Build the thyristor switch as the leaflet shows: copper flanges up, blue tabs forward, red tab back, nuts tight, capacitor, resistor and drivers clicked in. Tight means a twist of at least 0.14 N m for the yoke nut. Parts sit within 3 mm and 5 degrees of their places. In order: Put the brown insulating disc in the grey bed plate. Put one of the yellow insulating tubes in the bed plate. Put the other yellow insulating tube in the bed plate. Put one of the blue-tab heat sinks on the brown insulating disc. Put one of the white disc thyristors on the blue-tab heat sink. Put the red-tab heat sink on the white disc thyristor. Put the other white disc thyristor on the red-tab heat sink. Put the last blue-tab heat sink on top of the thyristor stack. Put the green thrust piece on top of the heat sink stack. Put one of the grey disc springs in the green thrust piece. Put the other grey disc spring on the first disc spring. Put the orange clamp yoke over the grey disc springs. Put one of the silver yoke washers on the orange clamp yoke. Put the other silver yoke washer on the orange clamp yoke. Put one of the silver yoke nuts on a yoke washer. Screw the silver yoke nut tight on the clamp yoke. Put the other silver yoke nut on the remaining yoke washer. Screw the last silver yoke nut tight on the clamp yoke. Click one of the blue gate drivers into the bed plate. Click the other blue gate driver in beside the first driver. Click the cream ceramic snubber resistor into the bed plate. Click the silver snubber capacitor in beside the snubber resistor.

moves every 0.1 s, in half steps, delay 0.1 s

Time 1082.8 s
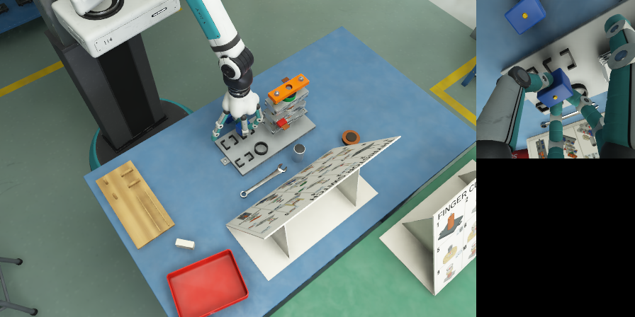C561 R503738415508599491565488425024t500481646i589471645m511517646r489517646l406470644e446594454

R503520510501510498500
R500516503m492479488r508480488
hold
hold
R497504500500498503500
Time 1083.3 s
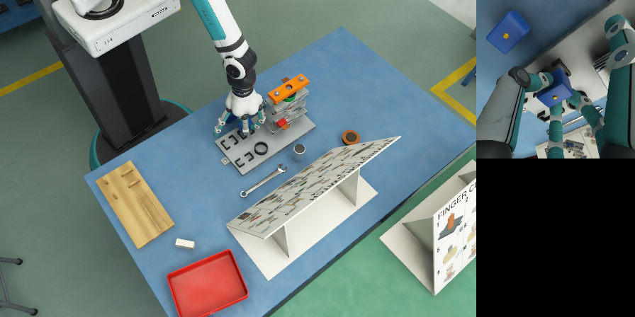C561 R504741416508599491559488420024t500481646i589471645m512517646r488517646l406470644e448596453

R500510500499498504500
R500512500
R497510500
R497506500
hold
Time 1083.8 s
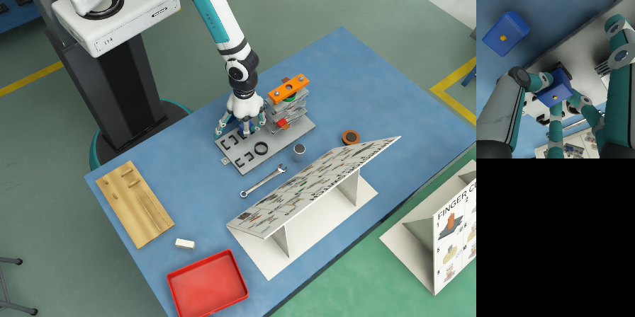C561 R504744416506599491560489421024t500481646i589471645m512517646r488517646l406470644e450598453

R497500500
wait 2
R497502500m493478487
R497506500
R497510500
R497512500
